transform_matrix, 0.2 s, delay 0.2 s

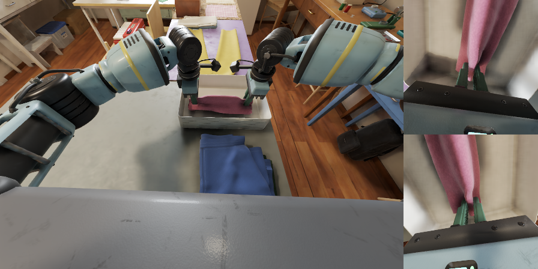R 596 -161 37, 8 6 -99, 100 1 8, 13. L 593 45 39, 9 -7 -99, -100 -1 -9, 12. Base. Camera 201 3 429, 51 2 -86, 4 -100 0
right matrix: -0.015 0.996 0.083 0.596 0.998 0.011 0.055 -0.161 0.054 0.084 -0.995 0.037; gripper: 0.013
left matrix: 0.003 -0.996 0.088 0.593 -0.997 -0.010 -0.072 0.045 0.072 -0.088 -0.994 0.039; gripper: 0.012
base: 0.000 0.000 0.000

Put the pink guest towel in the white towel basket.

right matrix: -0.021 1.000 0.013 0.593 0.999 0.021 0.042 -0.165 0.042 0.014 -0.999 0.042; gripper: 0.007
left matrix: 0.015 -1.000 0.023 0.591 -0.998 -0.017 -0.063 0.048 0.063 -0.022 -0.998 0.042; gripper: 0.006
